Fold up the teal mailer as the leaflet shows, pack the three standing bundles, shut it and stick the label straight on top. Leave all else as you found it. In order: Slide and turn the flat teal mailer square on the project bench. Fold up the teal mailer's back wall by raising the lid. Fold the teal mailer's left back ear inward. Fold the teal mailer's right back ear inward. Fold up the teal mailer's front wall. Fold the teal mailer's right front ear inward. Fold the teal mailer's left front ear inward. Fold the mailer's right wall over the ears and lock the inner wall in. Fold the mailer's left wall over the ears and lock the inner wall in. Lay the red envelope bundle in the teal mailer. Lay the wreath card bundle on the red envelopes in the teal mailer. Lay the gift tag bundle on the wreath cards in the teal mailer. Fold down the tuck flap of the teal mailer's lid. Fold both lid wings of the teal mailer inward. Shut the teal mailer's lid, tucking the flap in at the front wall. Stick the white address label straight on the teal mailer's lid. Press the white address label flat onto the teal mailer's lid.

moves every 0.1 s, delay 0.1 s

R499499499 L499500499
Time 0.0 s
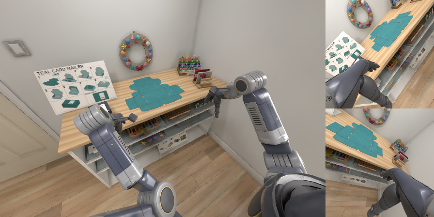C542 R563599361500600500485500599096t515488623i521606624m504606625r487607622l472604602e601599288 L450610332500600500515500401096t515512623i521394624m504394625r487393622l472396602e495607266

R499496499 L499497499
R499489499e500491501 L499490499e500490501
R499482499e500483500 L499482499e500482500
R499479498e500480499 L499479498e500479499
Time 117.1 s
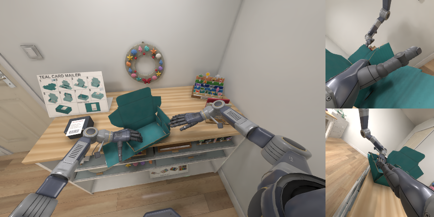C542 R530639355458591494410458487030t555604575i527644597m506653603r481643599l460623585e600591295 L456654342547587516414549486058t623481541i521408627m509407626r487409622l469413610e401616259

Rr502504496
R500499500500500500500
R507499495r503502498
R518498487m494501499r503502498
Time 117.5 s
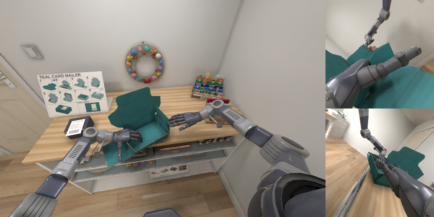C542 R530638356458591494410458486029t555604575i527644597m506652603r481646596l460623585e600591296 L456654342547587516414549486058t623481541i521408627m509407626r487409622l469413610e401616259

R522495480500503499500m496501499r503501498
R516490476499507498500m502500500e523497470
R502484476499511497500m504500501r499500500e524492468
R489478478498515495500r498501499
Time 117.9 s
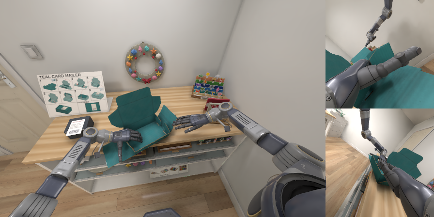C542 R537636348459591496409459491030t555604575i527644597m500654601r485646596l460623585e608591286 L456654342547587516414549486058t623481541i522408627m509407626r487409622l469413610e401616259

R481475479498517495500r498501499
R479474479498517495500
R484481484499512497500m501499500
R493492492499505499500
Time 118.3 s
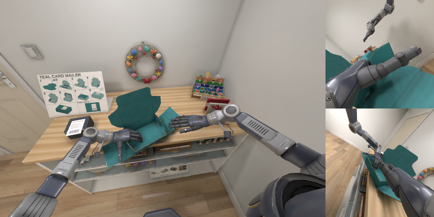C542 R531626340466594503407466515030t555604575i527644597m504654602r483647595l460623585e616584275 L456654342547587516414549486058t623481541i522408627m509407626r487409622l469413610e401616259

hold
hold
hold
Rt505497501i500498503m500500501
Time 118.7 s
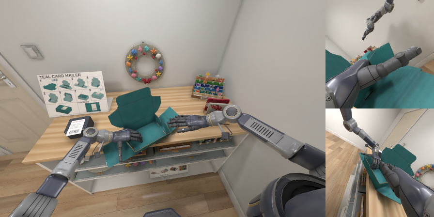C542 R529624338467594503408467520030t555604575i527644597m504653602r483647595l460623585e617582273 L456654342547587516414549486058t623481541i522408627m509407626r487409622l469413610e401616259

Rt520478513i498489512m500493508r500498502
Rt521449531i496481517m500479516r502486514l502497504
Rt496422544i495473520m500464520r503479518l505493509
Rt452410538i496474516m500462515r504472519l509486514
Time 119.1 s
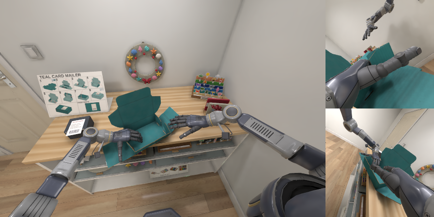C542 R529624338467594503408467520055t576558604i523625614m505632618r484635608l462620589e617582273 L456654342547587516414549486058t623481541i522408627m509407626r487409622l469413610e401616259

Rt445433520i498481510r503479512l510485513
Rt457461503r502483507
Rt481482497r501489504l503495503
Rt491495499i500498501m499498500r500492502
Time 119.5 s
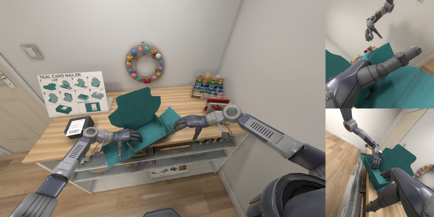C542 R529624338467594503408467520096t521493625i521607624m505607625r487611620l471605602e617582273 L456654342547587516414549486058t623481541i522408627m509407626r487409622l469413610e401616259

R495499499500502499500t496507500i500491501m499494500r500492501l501497502e501495502
R488499499500506499500t498505501i500495501e502489504
R484500498500508498500t499506500i500494500m500495500r500495500e501487506
R483500498499509497500t499505500i500495500m500495500r500495500e500485509
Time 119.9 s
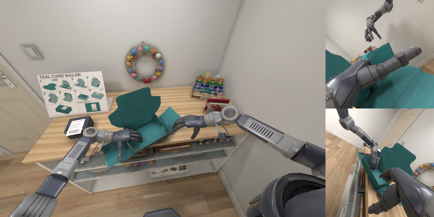C542 R526624338469595505408468525091t516495624i521600625m504602625r487602622l472602603e618580274 L456654342547587516414549486058t623481541i522408627m509407626r487409622l469413610e401616259

R483500498499509497500i500494500m500495500r500495500e500481511
R483500498500509498500t500505500i500494500m500495500r500495500l500503499e498479513
R483500498500509498500t500505500i500494500m500495500r500495500e496474516
R484500498500509498500t500505500i500494500m500495500r500495500e493465520
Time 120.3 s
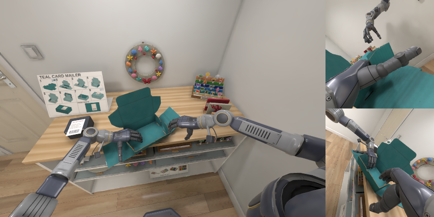C542 R519624338473596508412473538078t515501624i521592625m504596625r487596622l472603603e617572279 L456654342547587516414549486058t623481541i522408627m509407626r487409622l469413610e401616259

R484500498499509498500t500505500i500494500m500495500r500495500e488457524
R484500498499509498500t500505500i500494500m500495500r500495500e482456526
R483500498499509498500t500504500i500494500m500495500r500495500e484472522
R483500497499508498500t500504500i500494500m500495500r500495500e489502516
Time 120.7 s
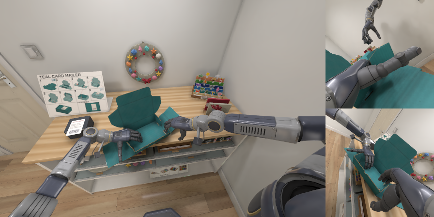C542 R512624337478597510416476549065t515507624i521585625m504590625r487590622l472603603e613554289 L456654342547587516414549486058t623481541i522408627m509407626r487409622l469413610e401616259

R484500498499509498500t500504500i500495500m500495500r500495500e495526511
R484500499500510498500t500504500i500495500m500495500r500495500e494534511 Le499496504
R484500499500510498500t500504500i500495500m500495500r500495500
R483500499500509498500t500503500i500495500m500495500r500495500
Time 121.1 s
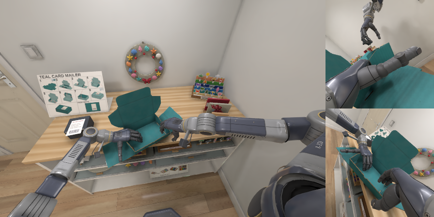C542 R505625336483598512423479561054t515512624i521578625m504583625r488584622l472603603e609561295 L456654342547587516414549486058t623481541i522408627m509407626r487409622l469413610e400616259

R483500500500509498500t500503500i500495500m500495500r500495500
R483501501500509498500t500503500i500496500m500495500r500495500
R484505503499507498500t500503500i500496500m500495500r500495500
R486510506500505499500t500503500i500496500m500495500r500495500
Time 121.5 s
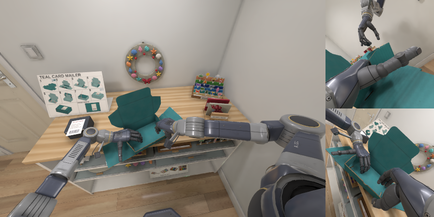C542 R498625337487598513432482571045t515515624i521572625m504577625r488577622l472603603e602572301 L456654342547587516414549486058t623481541i522408627m509407626r487409622l469413610e400616259

R490514507t500503500i500496500m500495500r500495500
R495515504t500503500i500496500m500495500r500495500
R498514502500500500500t500504500i500496500m500495500r500495500
R499514501i500496500m500495500r500495500e497505501
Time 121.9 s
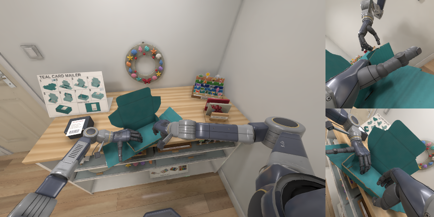C542 R494631339488598513434482573036t515519624i521567625m504571625r488571622l472603603e596578305 L457654342547587516414549486058t623481541i522408627m509407626r487409622l469413610e400616259

R499514501t500504500i500496500m500495500r500495500e498504501
R500513501t500504500i500496500m500495500r500495500e498510498
R500514500t500504500i500495500m500495500r500495500e498512497
R500514500t500504500i500495500m500495500r500495500
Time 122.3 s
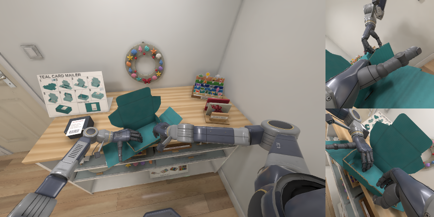C542 R494637340488598513434482573026t515523624i521562625m504565625r488565622l472603603e596581305 L457654342547587516414549486058t623481541i522408627m509407626r487409622l469413610e400616259

R499511500t500504500i500495500m500495500r500495500
Rt500504500i500495500m500495500r500495500
Rt500504500i500495500m500495500r500495500
Rt500504500i500495500m500495500r500495500
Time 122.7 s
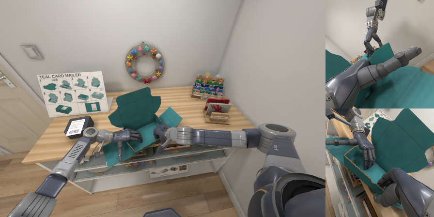C542 R494641340488598513434482573015t515528625i521556625m504559625r488559622l472603603e595585304 L457654342547587516414549486058t623481541i522408627m509407626r487409622l469413610e400616259

Rt500504500i500495500m500495500r500495500
Rt500504500m500494500r500495500
Rt500504500r500496500
Rt500505500
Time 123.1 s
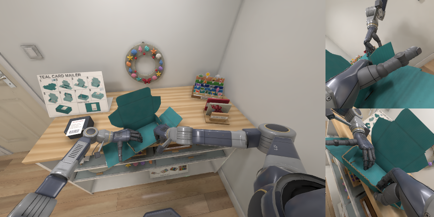C542 R494641340488598513434482573004t515533625i521552626m504551626r488552622l472603603e595585304 L457654342547587516414549486058t623481541i522408627m509407626r487409622l469413610e400616259

Rt500505500
Rt500508498i500494498m500497499r500495500l500499501
R500500501497500498500t502523490i499485493m501493496l500498501
R498500504492500494500t505536480i498477488m501489494
R496499506488500492500t505539477i498475486m501489493
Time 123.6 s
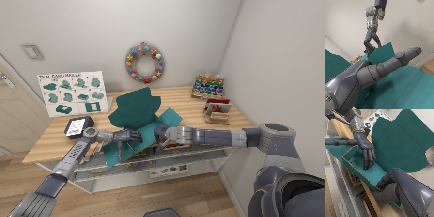C542 R494641341490599510433486573000t516537624i521551626m504549625r488547622l472601604e593580307 L456654342547587516414549486058t623481541i522408627m509407626r487409622l469413610e400616259

R496499506487500491500i497474487m501488494l500501500
R496499506488500492500i497474486r501494497 L501506497
R496499505489500492500e480483514 L501502497
R497500502491501494500m502489493l500497501e484489510 L501500497
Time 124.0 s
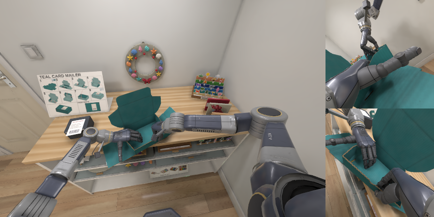C542 R492641343503600491433508574000t516538624i521550626m503548625r488546622l472601604e584571315 L457654342547587515414549486058t623481541i522408627m509407626r487409622l469413610e400616259

R499500498496503498500 L501501498499500502500i499494497
R500499494499506500500m502490494r501497498l500497502 L501501499499499501500i497492497
R499499491500509500500l499497502 L501501499499498501500i496492497
R498499490500510499500 L500501500499498501500i498497499
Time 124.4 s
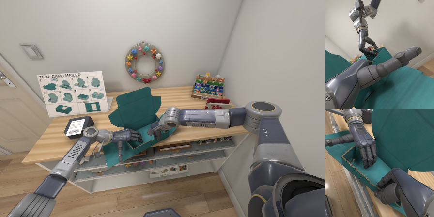C542 R492641342505599485438515577000t516537624i521549625m503548625r488546621l473596607e582570316 L457654342546588514413548485059t623481541i521405625m510409626r487409622l469413610e400616258

R497500490500511499500e492499504 L500502500499497501500i500501500
R497500490500511500500i497476487l500497501 L500502500498497501500
R498499490500511500500l500497501 L501501500498497500500
R498499491500510500500 L501502501499497500500
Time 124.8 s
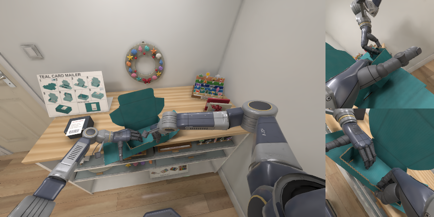C542 R491640338503599485452515586000t516537624i521549625m504548625r488546621l472590609e579570317 L457653342545588514414547481059t623481541i522405625m510409626r487409622l469413610e400616257

R498499494500509500500 L501502500499497501500i499500500
R498499496499506500500
L500505500499499503500
R500499499500501500500 L499507500499500504500
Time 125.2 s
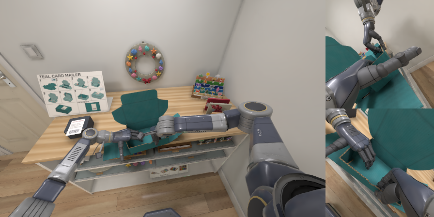C542 R490640336501599484461515591000t516537624i521549625m504548625r488547621l472588610e578572318 L457653342545588515415547478058t623481541i522406625m510410626r487409622l469413610e400617256

L499509499499500504500
L499510499
hold
L501509500
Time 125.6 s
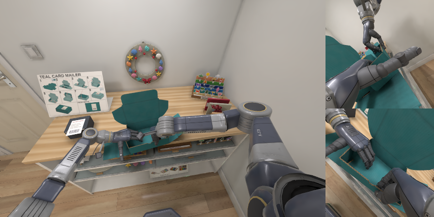C542 R490640336501599485462515591000t516537624i521549625m504548625r488547622l472588610e578572318 L456654342544589515414546478060t623481541i522405625m510406625r487409622l469413610e400617256

L501509500498500504500
hold
hold
L502504500
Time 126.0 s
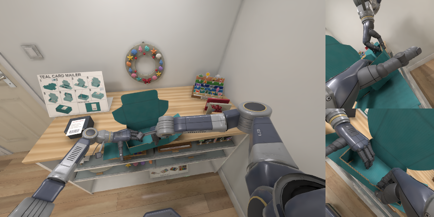C542 R490640336501599484462515591000t516537624i521549625m504548625r488547622l472588610e578572318 L456654342543589515414545478061t623481541i522405625m510406625r487409622l469413610e400616257

L502500500
R501499499499503499500 L501499499499500502500
R501499499500506499500 L500500499500501500500
R501499500500508500500 L499501498500501499500
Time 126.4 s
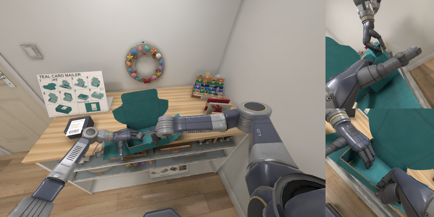C542 R489640335501599484464516592000t516537624i521549625m504548625r488547622l472588610e577572318 L456653342542589515413545477059t623481541i522406625m510408626r487409622l469413610e400616256

R501499499500508500500 L500501498500501499500
R502500500500506500500
R501500500t504539478m502488493r501493496l500501500
Re499496501 L499504499
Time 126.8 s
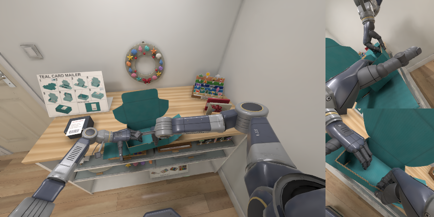C542 R490640335499599484472515595000t515536624i521548625m503549625r488548622l472588610e576573318 L457653341544589514414546479058t623481541i522406625m510409627r487409622l469413610e400616256

R501499499499499500500 L499506499499500502500
L499508499499500503500
R501499500500500500500 L499510499499500504500
hold
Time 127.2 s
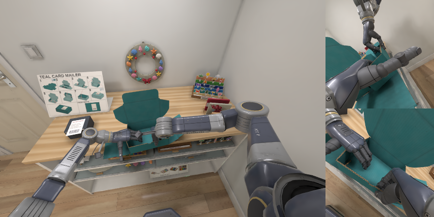C542 R490641335500599484471516594000t515536624i521548625m503548625r487548621l472589609e576572318 L456654342543589515414546479060t623481541i522405625m510406626r487409622l469413610e400617257

hold
hold
R501500500500500500500t502521492i499488495m502494497r501497499 L501510500498500502500
R501499500t500501500i500501500m500499500r500500501 L502510500499500501500
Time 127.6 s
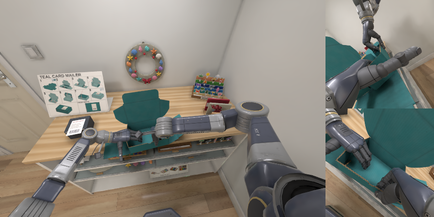C542 R490641336500599484471515594000t515536624i521548625m503548625r487548621l472589609e576572319 L456654342543589515414545479061t623481541i522405625m510404626r487409622l469413610e400617257

R500497500t500499500i500501500m500502500r500502500l500501500
R500492500t499498500i499504501m499503500r500504500l500503499
R501479499t500498499i500507501m499504499r500505500l500504499
R503468498500499500500t500494499i500515501m499512500r499511500l501504498
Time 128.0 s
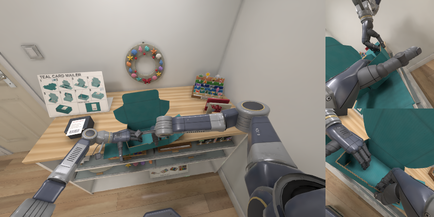C542 R490638336500599484471515594003t515532625i522549625m503551625r487550622l472591609e576571319 L456654342544588516414547479061t623481541i522405625m510405625r487409622l469413610e401617256

R512471494502495502500t500485499i499519499m500519500r498519500l500508497e519485493
R523480491504491504500t500479500i499526499m501520501r499521501l500511495e536488484
R531489489505487505500t500479500i500524499m502520500r500524500e548496474
R535495487506485506500t500489500m501516500r500516500l501505497e551500465
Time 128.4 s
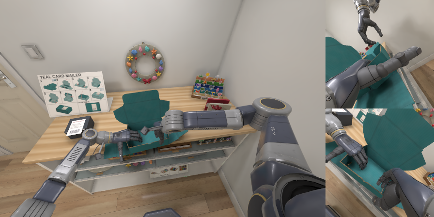C542 R496627333497599489461509592041t515516624i521573625m503571625r486571622l471601604e585565316 L456654342544588516414547479061t623481541i522405625m510405626r487409622l469413610e401617257

R536497488507485506500t500497500m501511500r501510499e553499457 L501510500497501502500e498498505
R537499488506485506500r501504499e550498450 Le498497505
R536501491506485506500i500501500e546493445
R536505494506485506500l500503498e536488446
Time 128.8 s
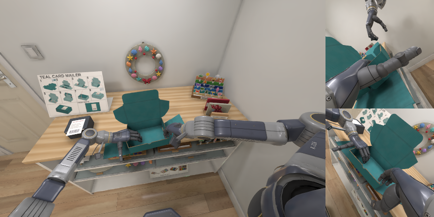C542 R512626328489599497441496580060t515509624i521584625m504584625r487584621l472601604e607565297 L456654342544588516414547479061t623481541i522405625m510405626r487409622l469413610e400617257

R532509498505487505500e525482456
R528511501504489505500l499502499e512475471
R525511502504490504500l499500500e503467484
R522510504504492503500l500499501e503481487
